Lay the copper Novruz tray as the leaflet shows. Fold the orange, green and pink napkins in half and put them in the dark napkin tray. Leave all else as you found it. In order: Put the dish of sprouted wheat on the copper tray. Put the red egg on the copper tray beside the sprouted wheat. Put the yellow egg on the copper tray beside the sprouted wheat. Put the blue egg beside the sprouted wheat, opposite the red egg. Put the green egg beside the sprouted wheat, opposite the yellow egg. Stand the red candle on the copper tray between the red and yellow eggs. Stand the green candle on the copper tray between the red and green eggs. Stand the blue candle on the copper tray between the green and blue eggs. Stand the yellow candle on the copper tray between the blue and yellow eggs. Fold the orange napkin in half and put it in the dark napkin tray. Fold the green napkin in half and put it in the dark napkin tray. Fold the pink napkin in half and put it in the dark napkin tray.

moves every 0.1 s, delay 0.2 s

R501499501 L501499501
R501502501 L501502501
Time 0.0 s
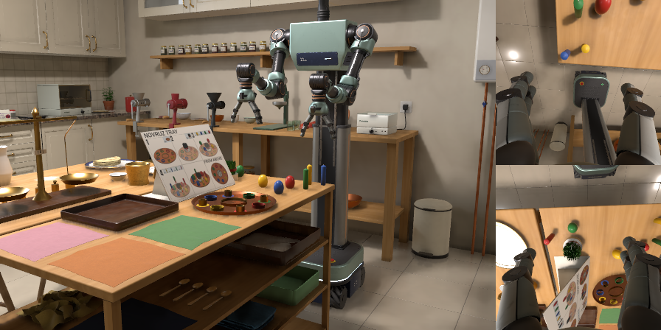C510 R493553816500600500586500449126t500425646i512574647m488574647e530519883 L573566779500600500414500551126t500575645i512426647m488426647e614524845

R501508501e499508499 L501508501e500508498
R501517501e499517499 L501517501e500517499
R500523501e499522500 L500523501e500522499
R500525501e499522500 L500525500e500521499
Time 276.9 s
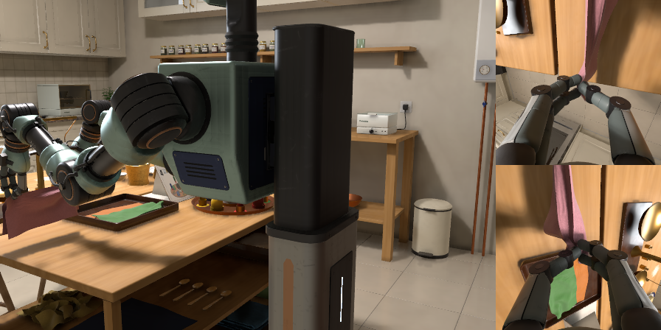C510 R365580604457589516425455549000t500495645i512506647m488507643e457557562 L338579563468589533575545451000t500508645i512497646m488497646e414556495

R495492506502500504500 L493492502502500504500
hold
hold
hold
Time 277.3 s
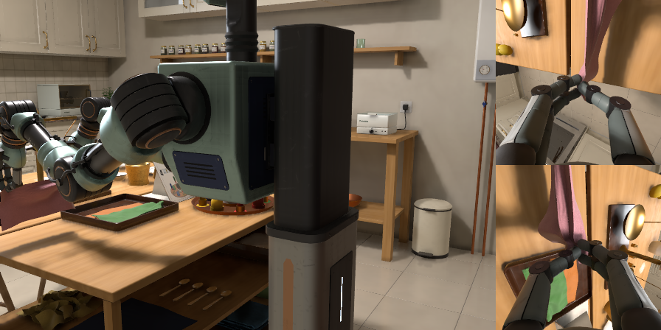C510 R360576606451585519428448547000t500496645i512506647m488507643e457555564 L334576565462585536572552453000t500508645i512497646m488497646e412554495

hold
L499499498
hold
hold
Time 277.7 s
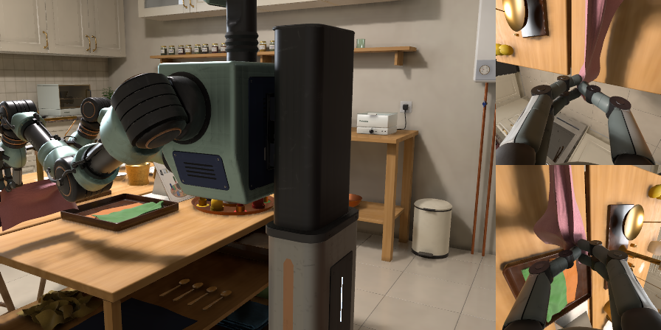C510 R360576606451585519428448547000t500496645i512506647m488507643e457555564 L334576566462585536572552453000t500508645i512497646m488497646e413554495

hold
hold
hold
hold
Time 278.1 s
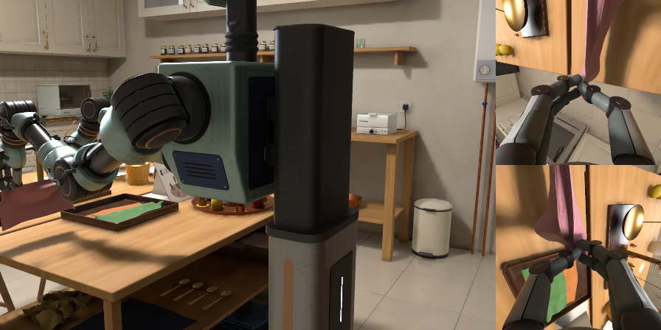C510 R360576606451585519428448547000t500496645i512506647m488507643e457555564 L334576566462585536572552453000t500508645i512497646m488497646e412554495

hold
hold
hold
hold
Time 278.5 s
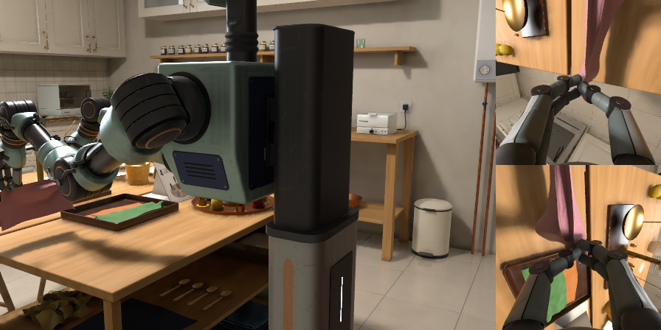C510 R360576606451585519428448547000t500496645i512506647m488507643e457555564 L334576566462585536572552453000t500508645i512497646m488497646e412554495

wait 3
B500495500
B500485501
B501473501
B501462501
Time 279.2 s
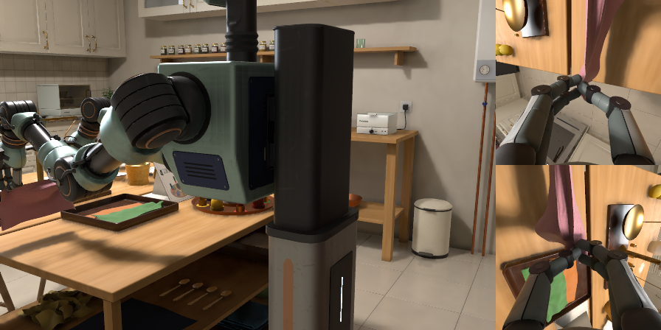C510 R361576607451585520428448547000t500496645i512506647m488507643e457555564 L334576566462585537572552453000t500508645i512497646m488497646e413554496

B502452502
B502445502
B502440502
R501498500 B502435502
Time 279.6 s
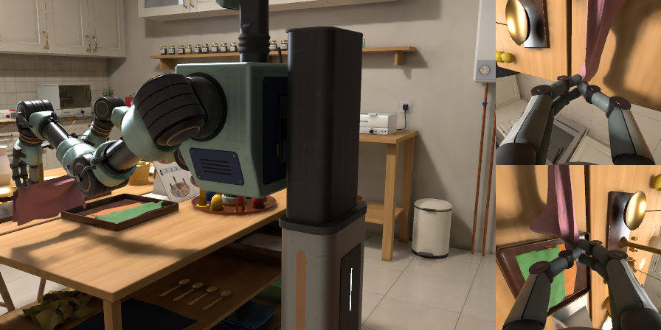C510 R368576619451585519428448546000t500496645i512506647m488507643e465555577 L341576578462585536572552454000t500508645i512497646m488497646e421554509

B502433503
B502436502
B502436502
B502442502
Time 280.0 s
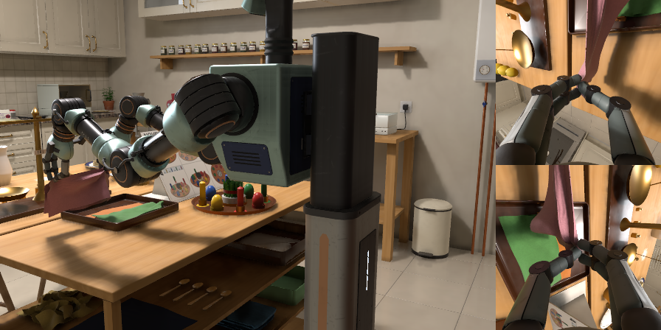C510 R381576642451585519428448546000t500496645i512506647m488507643e478555600 L355576601462585536572552454000t500508645i512497646m488497646e434554531

L499498497 B501449502
B501456502
B501468501
B501479500
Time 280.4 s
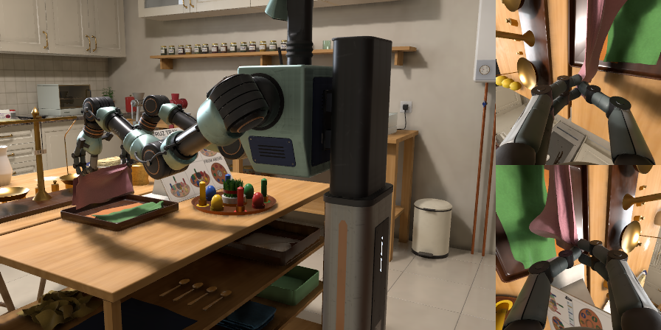C510 R393576663451585518428448545000t500496645i512507647m488507643e490555622 L367576622461585536572552455000t500508645i512498646m488497646e447554553

B500489500
hold
hold
hold
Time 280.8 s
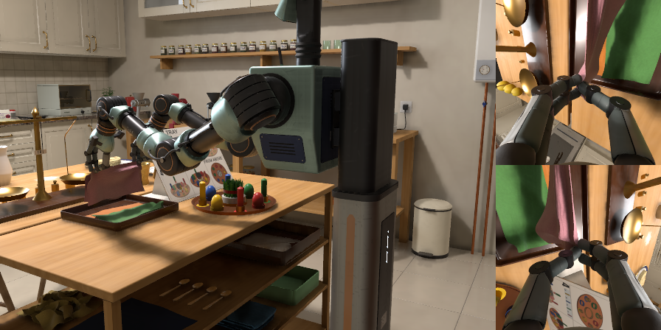C510 R398576672451585518427448545000t500496645i512507647m488507643e495555631 L373576631461585535572552455000t500508645i512498646m488498646e452554561

hold
hold
R501499500 L501499500500500500500
Ri500479489
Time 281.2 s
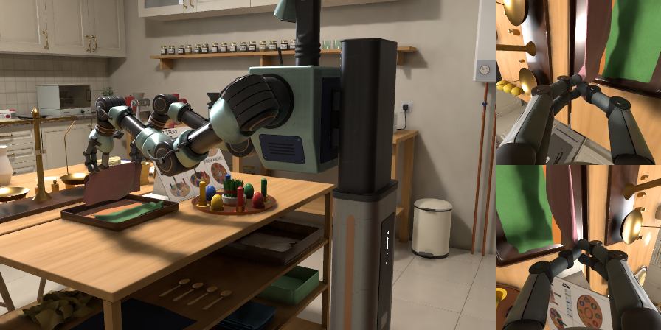C510 R398576671451585519427448545000t500496645i512507647m488507643e495555631 L372576630461585536573552455000t500508645i512498646m488498646e452554561

hold
hold
hold
hold
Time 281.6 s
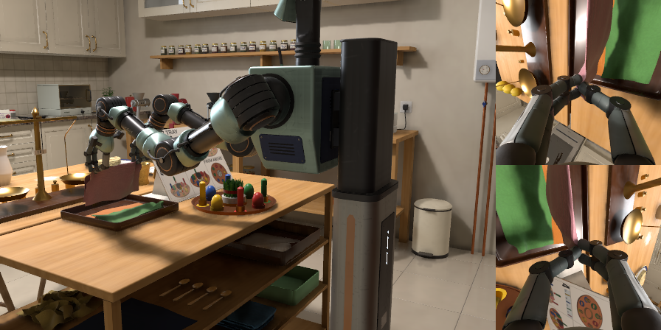C510 R398576671451585519427448545000t500496645i512507647m488507643e495555630 L372576630462585536573552455000t500508645i512498646m488497646e452554561

hold
hold
hold
hold
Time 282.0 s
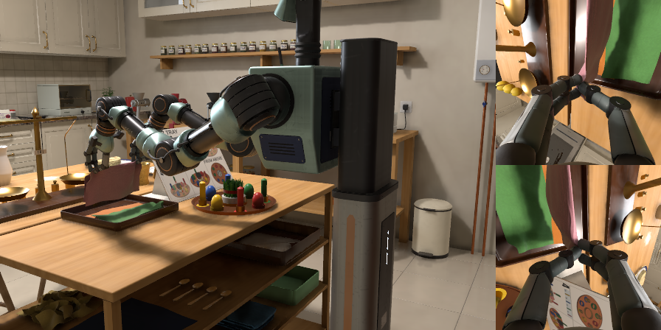C510 R398576671451585519427448545000t500496645i512507647m488507643e495555630 L372576630462585536573552455000t500508645i512498646m488497646e452554561

hold
hold
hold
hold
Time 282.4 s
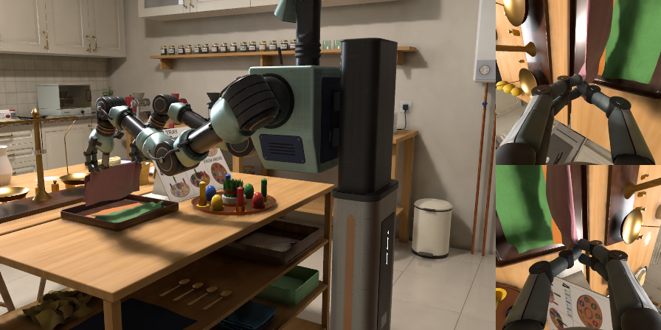C510 R398576671451585519427448545000t500496645i512507647m488507643e495555630 L372576630462585536573552455000t500508645i512498646m488497646e452554561

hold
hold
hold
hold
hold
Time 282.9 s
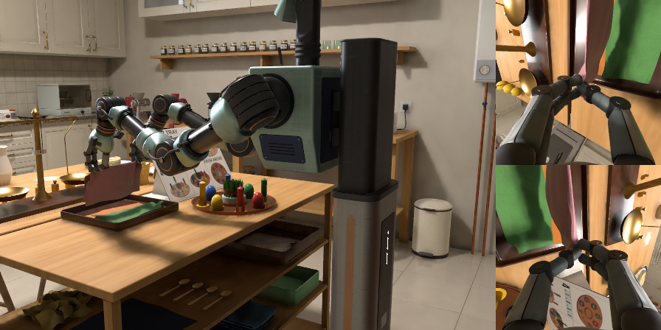C510 R398576671451585519427448545000t500496645i512507647m488507643e495555630 L372576630462585536573552455000t500508645i512498646m488497646e452554561

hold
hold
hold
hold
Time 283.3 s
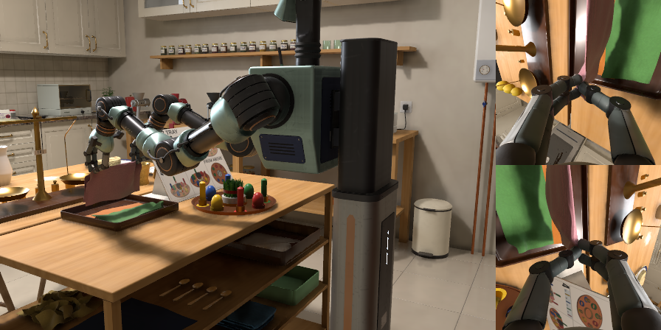C510 R398576671451585519427448545000t500496645i512507647m488507643e495555630 L372576630462585536573552455000t500508645i512498646m488497646e452554561

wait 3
R500499501500500501500 L499499500500500501500
R498500503 L497500501501500502500
R494501506502500502500 L494501504502500503500
R490501509503500504500 L490502507502500503500
R487502511503500505500 L486502509503500505500
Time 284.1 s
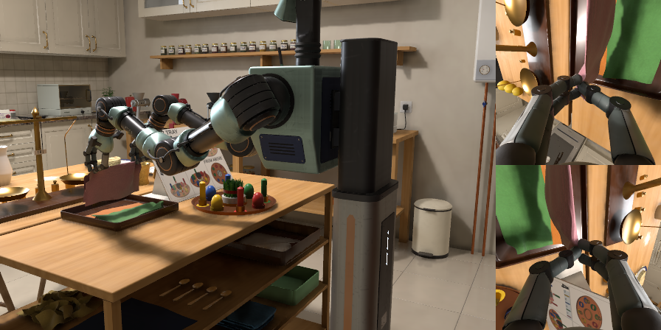C510 R397576672450585519428448545000t500496644i512507647m488507643e495554631 L371576631460584536572553455000t500508645i512498646m488497646e452554561

R485502512503500506500 L484502511503500506500
R485503513504500506500 L484504511503500506500
R486504512504499506500 L485504510504500506500
R488509510503499505500 L488510508503500505500
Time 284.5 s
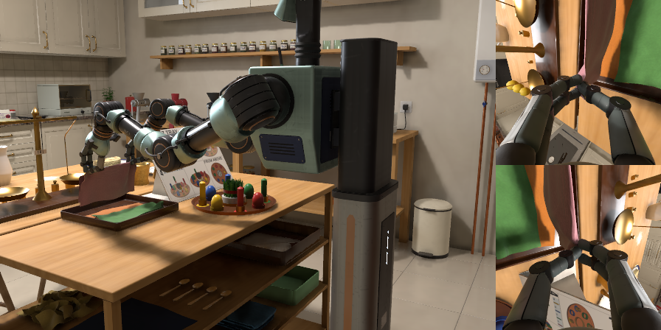C510 R391578676445581522431441543000t500496644i512507647m488507643e494552633 L366578635455580539569559457000t500508645i512498646m488498646e450551562

R492514508502500503500 L492514506502499503500
R498517504 L497518502
R503519499 L502520498
R508520496499500499500 L507520494500501499500
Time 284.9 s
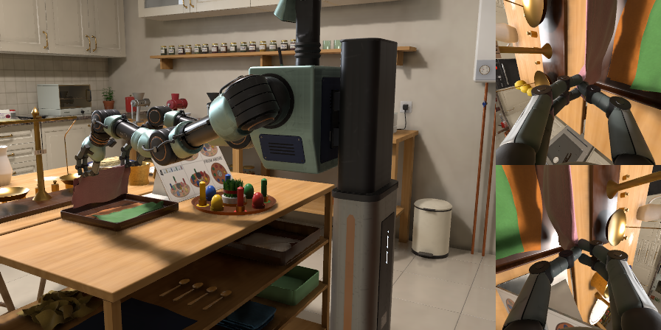C510 R385582681440576525435436540000t500496644i512507647m488507643e494548635 L360582639450576542565564460000t500508645i512498646m488498645e448547562

R510518494499500498500 L510518493499501498500
R512516493498500498500 L511516492498500497500
R514515492498500497500 L513516491498500497500
R515515492497499496500 L515515490498500496500
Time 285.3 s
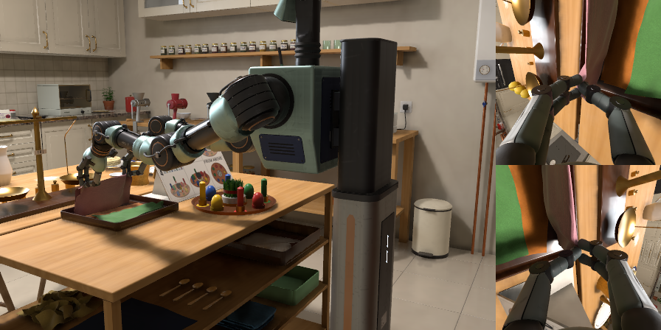C510 R387591680441577524434437541000t500496644i512507647m488507643e495552634 L362591638452577542566563459000t500508645i512498646m488498646e450552561

R515514491497499496500 L515514490498500496500
R516513492497500496500 L515513490498500496500
R516514491497500496500 L516514489498501496500
R516512491498500497500 L515513489498501496500
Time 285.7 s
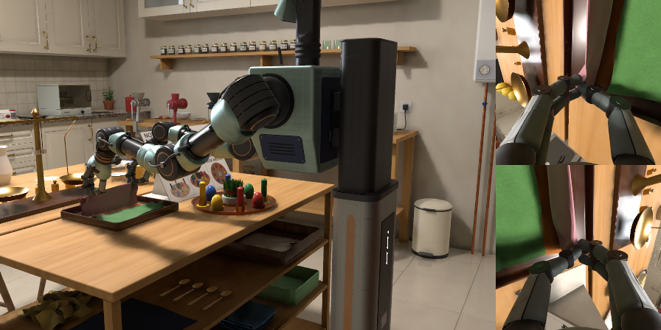C510 R393597676445581521431442543000t500496644i512507647m488507643e498558632 L367597635456580540569559458000t500508645i512498646m488498646e453558559

R516512491498499497500 L515513489498500496500
R517512491497499496500 L516512489498500496500
R518511491497500496500 L517512489498501495500
R518510490497500497500 L517511489498501496500
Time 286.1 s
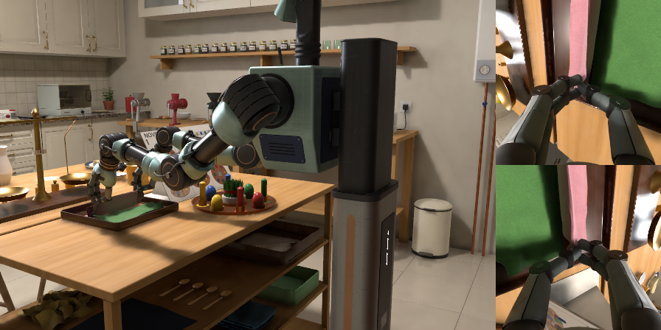C510 R399604672449584518428447544000t500496644i512507647m488507643e501565630 L373603631461584538572553456000t500508645i512498646m488498646e457564558

R518509490497500497500 L517509488498500496500
R517506491498500497500 L516507489498500497500
R515504491499499497500 L514505490498500497500
R511502493499499498500 L511503492
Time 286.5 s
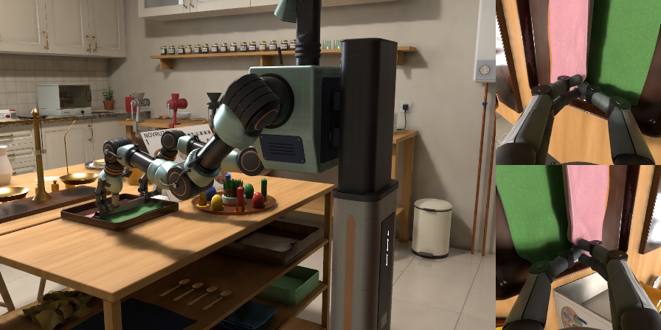C510 R406609668453587513425452547000t500496644i512507647m488507643e505570627 L380608627466587536575548454000t500508645i512498646m488498646e461569556

R507501496 L507500495499500499500
L504500497
hold
R501498500
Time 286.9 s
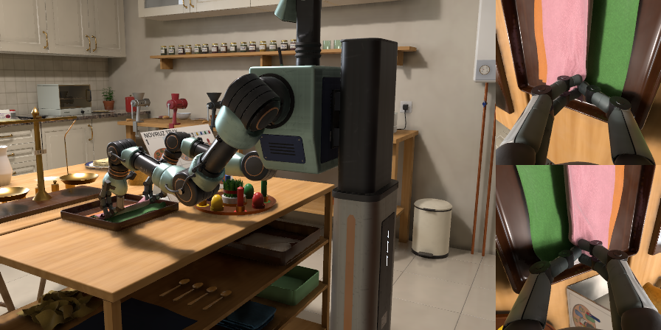C510 R410610665455589512424455547000t500496644i512507647m488507643e507573624 L385610624469589534576545453000t500508645i512498646m488498646e465573555

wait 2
R503498499500500499500 L502499498
R504498498 L503499497499500499500
R505498497499501498500 L505499496
R506499497499501497500 L505499495498500498500
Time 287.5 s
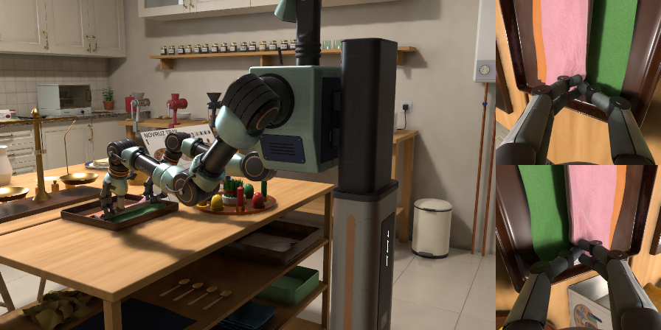C510 R411610665456589512423456547000t500496644i512507647m488507643e507573624 L385610624469589534576544453000t500508645i512498646m488498646e465573555

R507499496499500497500 L506500495498500498500
R507499496499500498500 L506499495498500498500
R506498497499500498500 L505499495
R504498498 L504499496499500499500
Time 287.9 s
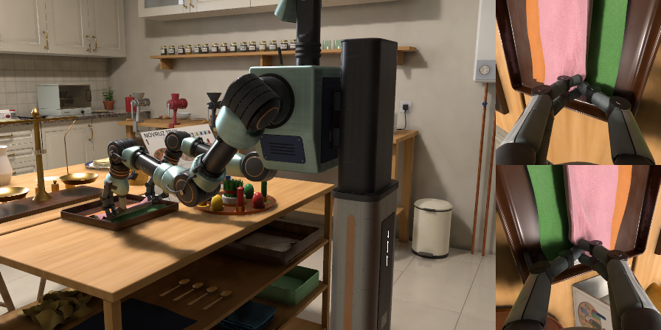C510 R413611664459591511422459548000t500496644i512507647m488507643e507574623 L387610622471590532578541452000t500508645i512498646m488498646e465573555

R503499499
hold
hold
hold
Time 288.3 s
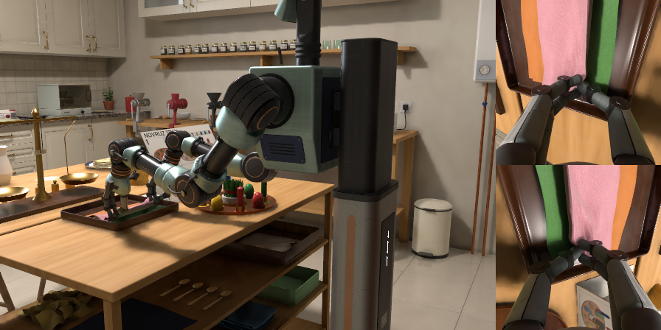C510 R414610662461591510422461548000t500496644i512507647m488507643e508574623 L389611621473591531578539452000t500508645i512498646m488498646e466574555

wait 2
R502497500500500499500t500518489i500482491m500492497 L501498498500500499500t500481489i500513493m500513493
Rt500503496i500495496m500502500 L502497498t500494495i500500497m500500497
R503497500t500486500i500511499m500512503 L502497498499500499500t500510500i500485501m500485501
R503497500500500499500t500480501i500516499m500516503 L502497498t500516501i500480501m500480501
R503496499t500480502i500517500 L502496499t500517502i500481501m500481502
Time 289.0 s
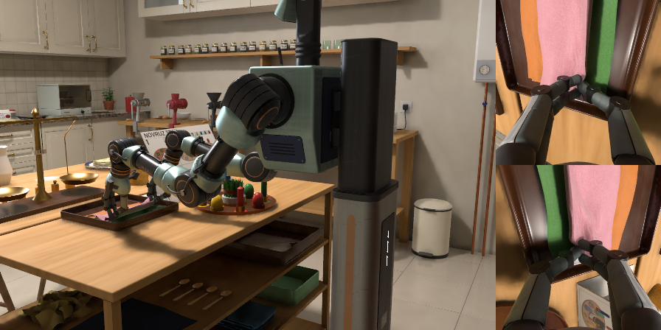C510 R415610662461592510421462549000t500496644i512507647m488507643e507574623 L389610621474592531579539452000t500508644i512497646m488497645e466573555

R502496498499500499500t500490501i500509501 L502496499t500509501i500490501m500490501
R502497498 L503497499499500499500i500497500m500497500
R502497499 L503497499
R502497499500500499500t500501500 L502497499500500499500
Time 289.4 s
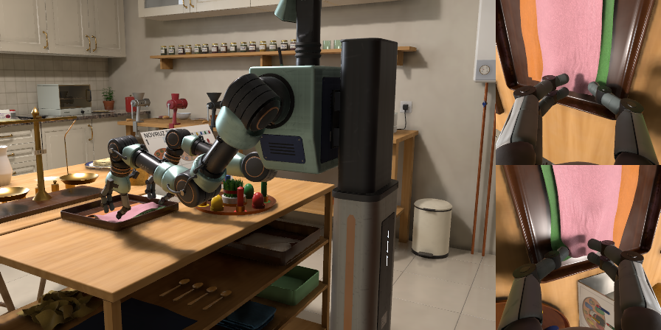C510 R415609662463592509421463549030t500476645i512523646m488522646e507574623 L389609620474592530579538451030t500524645i512477646m488477647e466573555

R502496499 L502497498
hold
hold
R501499499 L501498500
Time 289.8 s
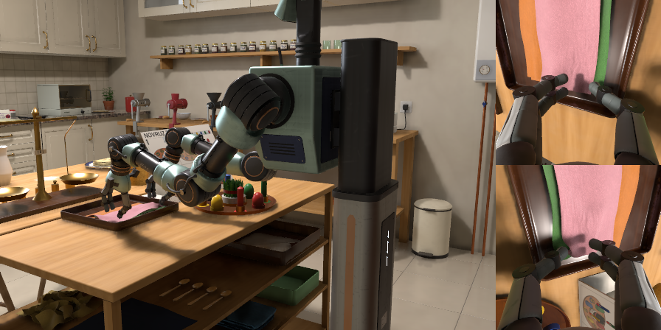C510 R416608662464593509420464549030t500476645i512523647m488523646e507573623 L390609620476593529579536451030t500525645i512477646m488477646e465573555

hold
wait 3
R500499500 L500500500
hold
hold
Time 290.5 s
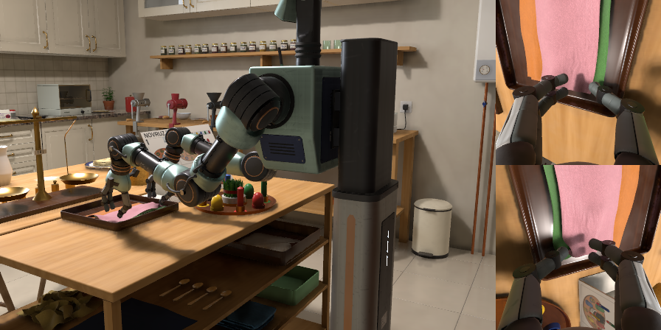C510 R416608662464593509420464549030t500476645i512523647m488523646e507573623 L390608620476593529579536451030t500525645i512477646m488477646e465573555

hold
R500496500 L500495500
R499492501 L499491501
R497484502 L497484502
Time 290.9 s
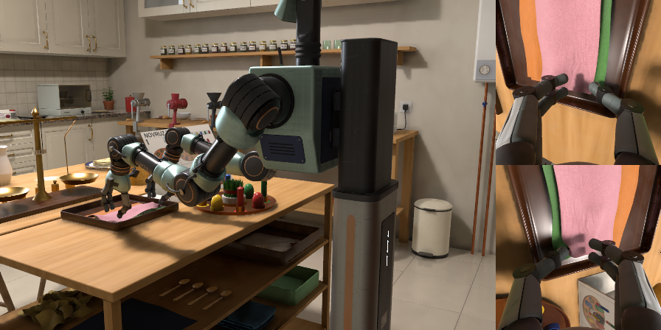C510 R416608662464593509420464549030t500476645i512523647m488523646e507573623 L390609620476593529580536451030t500525645i512477646m488477646e465573555

R495478503t500495500i500504500m500505500 L495479503t500504500i500495500m500495500
R493473504500500501500t500493500i500506500m500507500 L492473504500500501500t500506500i500494500m500493500
R491470504501500502500t500496500i500504500m500504500 L491469504501500502500t500504500i500496500m500496500
R490469505502500504500t500491500i500510500m500510500 L490468504502500504500t500510500i500490500m500490500
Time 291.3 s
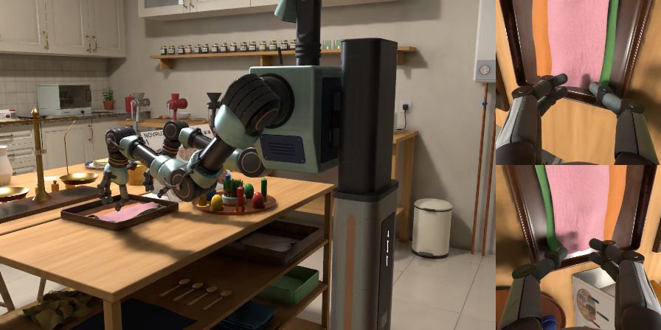C510 R414601663463593509421464549035t500474645i512525647m488525646e505570625 L388602621476593529579536451035t500527645i512475646m488475646e463570556

R490469504503500504500t500496500i500504500m500504500 L489469504502500504500t500504500i500496500m500496500
R490470505503500504500t500489500i500511500m500511500 L489469504502500504500t500510500i500489500m500489500
R490469505503500504500t500496500i500504500m500504500 L489469504502500504500t500503500i500496500m500496500
R491473505502500504500t500490500i500511500m500510500 L491473504502500504500t500511500i500489500m500489500
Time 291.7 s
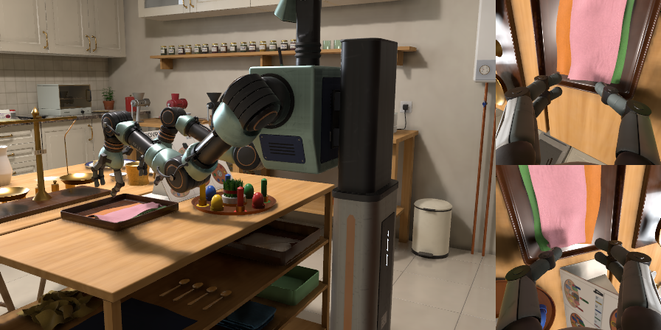C510 R409588666459590512422459548050t500466645i512533647m488533646e501565627 L383588624471590531578541452050t500534646i512467647m488467646e459565558

R492476503502500504500t500497500i500504500m500504500 L492476504502500504500t500504500i500496500m500497500
R495483502t500490500i500510500m500511500 L495482502t500510500i500490500m500490500
R498488501501500501500t500484500i500516500m500516500 L497488500501500502500t500516500i500484500m500484500
R500494501501500501500t500485500m500515500 Li500485500
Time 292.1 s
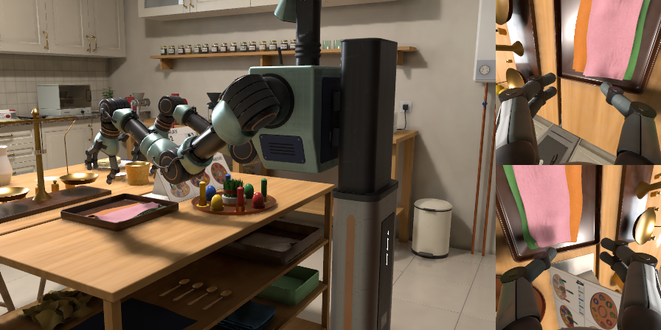C510 R405578668454588515425453546067t500458645i512541647m488541647e498560629 L378578625466588534575547453067t500543646i512459647m488459647e455559560

hold
L501499500
R501499499
hold
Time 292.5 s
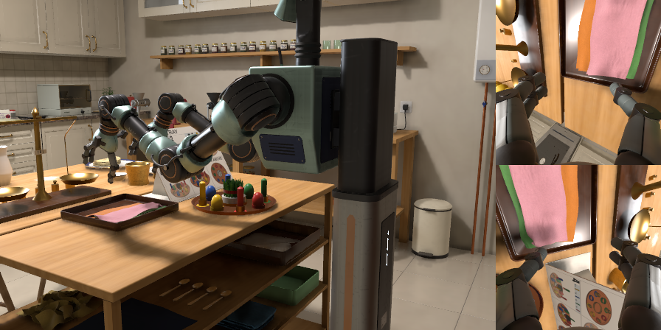C510 R404576668453587515425452546098t500442646i512557647m488557647e497559629 L378576626465587534575548454098t500558646i512443647m488443647e455558560

B499500500
B493501500
B482503500
B468505500
B456507500
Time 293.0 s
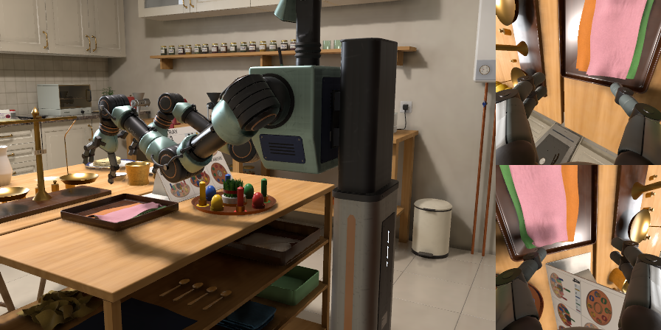C510 R405576668454587515425452546098t500442646i512557647m488557647e498559628 L378576625465587534575548454098t500558646i512443647m488443647e455558560

B446508499
B442508499
B439509500
B439509500
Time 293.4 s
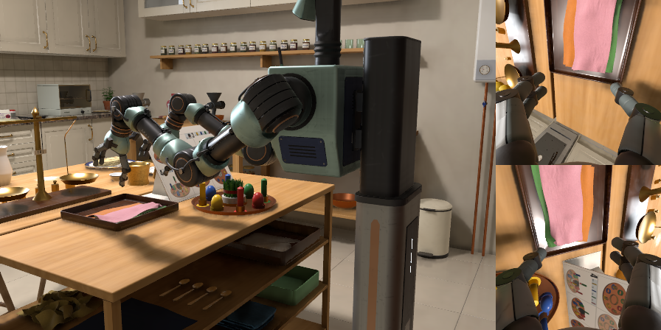C510 R419576656453587515425452546098t500442646i512557647m488557647e512559616 L392576614465587534575548454098t500558646i512443647m488443647e469559548

B440509499
B447508499
B455507500
R499501501 B466505500
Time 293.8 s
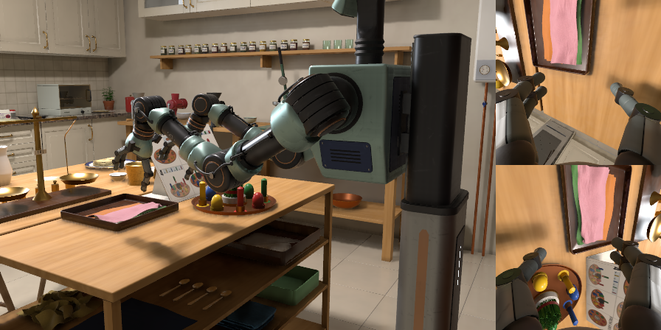C510 R439576639453587516425452546098t500442646i512557647m488557647e532559600 L413576597465587534574548453098t500558646i512443647m488443647e489558532

B480502500
hold
hold
hold
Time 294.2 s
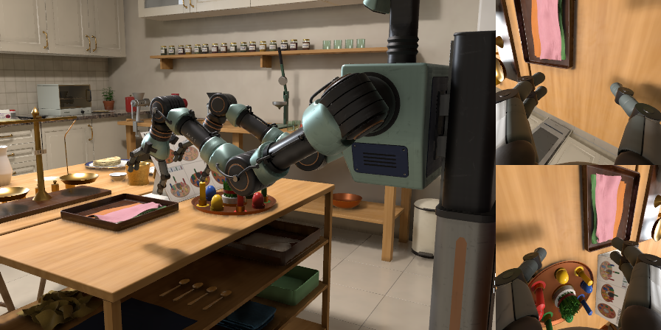C510 R451575629453587516426452546098t500442646i512557647m488557647e544559590 L425575587465587535574548454098t500558646i512443647m488443647e501558522

hold
hold
hold
hold
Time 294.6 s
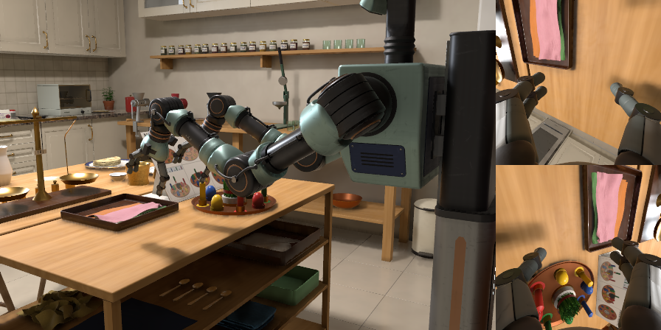C510 R450576630454587515425452546098t500442646i512557647m488557647e544559590 L424576588466587534575548453098t500558646i512443647m488443647e501558522

hold
hold
hold
hold
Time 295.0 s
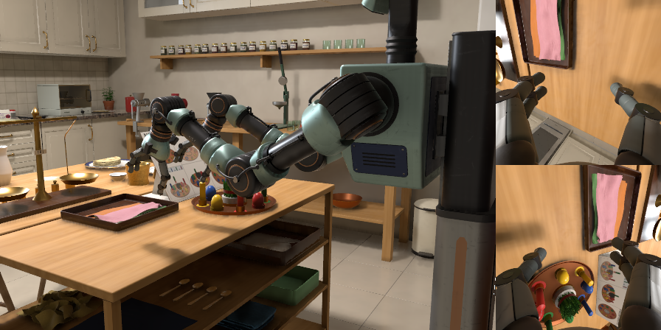C510 R451576630453587516425452546098t500442646i512557647m488557647e544559590 L424576587465587534574548453098t500558646i512443647m488443647e501558522

hold
hold
hold
hold
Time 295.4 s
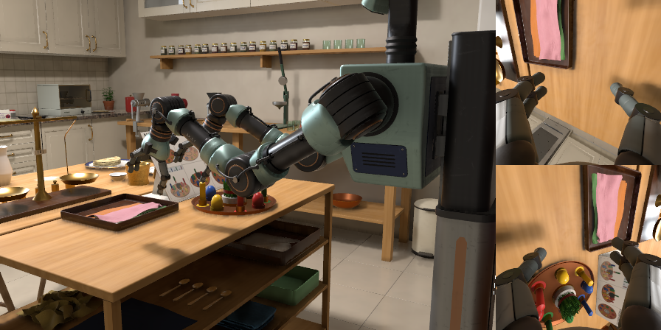C510 R451576630453587516425452546098t500442646i512557647m488557647e544559590 L424576587465587534574548453098t500558646i512443647m488443647e501558522

hold
hold
hold
hold
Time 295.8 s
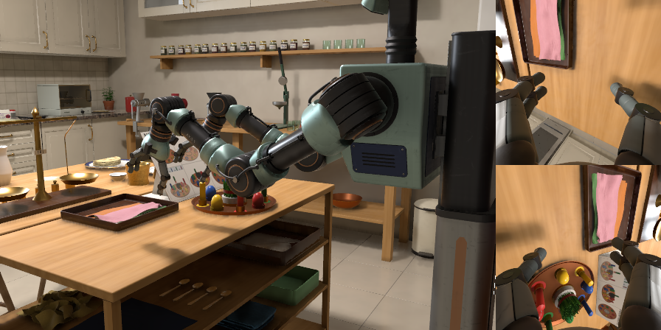C510 R451576630453587516425452546098t500442646i512557647m488557647e544559590 L424576587465587534574548453098t500558646i512443647m488443647e501558522

hold
hold
hold
hold
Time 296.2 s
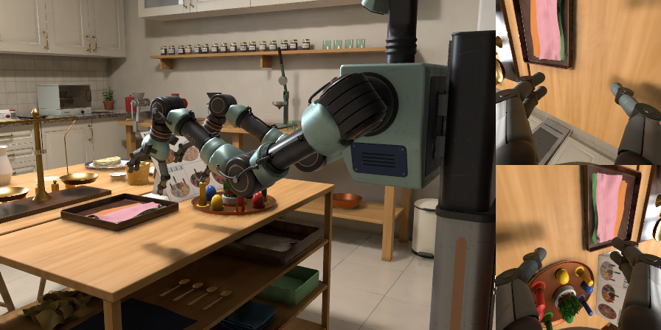C510 R451576630453587516425452546098t500442646i512557647m488557647e544559590 L424576587465587534574548453098t500558646i512443647m488443647e501558522

done
